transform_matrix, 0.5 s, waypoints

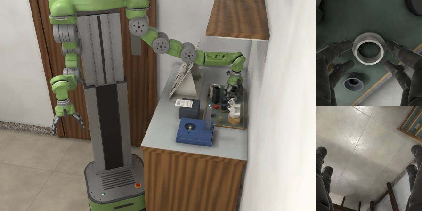R 372 -268 124, 0 0 -100, 0 100 0, 126, tips 18 -74 147, 18 74 147, -18 74 147, -18 -74 147. L 228 761 38, -1 0 -100, -9 100 0, 50, tips 18 33 146, 18 -33 147, -18 -33 147, -18 33 147. Base. Camera 1848 -235 1155, -80 25 -54, 30 95 -1
right matrix: -1.000 0.000 -0.002 0.372 0.000 1.000 0.000 -0.268 0.002 0.000 -1.000 0.124; gripper: 0.126; thumb: 0.018 -0.074 0.147; index: 0.018 0.074 0.147; middle: -0.018 0.074 0.147; ring: -0.018 -0.074 0.147
left matrix: -0.996 -0.092 -0.005 0.228 -0.092 0.996 -0.005 0.761 0.005 -0.004 -1.000 0.038; gripper: 0.050; thumb: 0.018 0.033 0.146; index: 0.018 -0.033 0.147; middle: -0.018 -0.033 0.147; ring: -0.018 0.033 0.147
base: 0.000 0.000 0.000

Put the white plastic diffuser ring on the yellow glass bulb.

right matrix: -1.000 0.000 -0.001 0.372 0.000 1.000 0.001 -0.268 0.001 0.001 -1.000 0.124
left matrix: -0.996 -0.092 -0.004 0.228 -0.092 0.996 -0.001 0.761 0.004 -0.001 -1.000 0.031
